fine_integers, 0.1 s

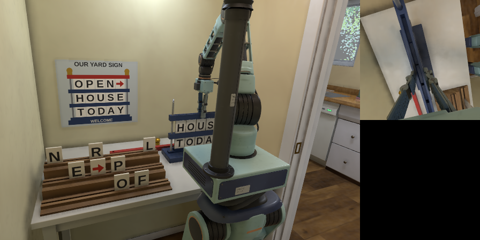R 486 -113 240, -1 0 -100, -100 -1 1, 24. Base. Camera -571 482 572, 87 -39 -30, -39 -92 6
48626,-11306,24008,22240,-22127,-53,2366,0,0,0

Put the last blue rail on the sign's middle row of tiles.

48623,-11305,23708,22336,-22030,-52,18,-5,19,0
